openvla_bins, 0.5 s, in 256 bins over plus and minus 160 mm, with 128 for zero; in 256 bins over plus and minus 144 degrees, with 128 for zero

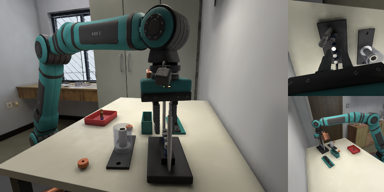R 50 79 365, 2 98 21, -100 3 -5, 25. Camera 1090, -2 -98 -22

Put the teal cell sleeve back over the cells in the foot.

67 107 177 128 130 128 57
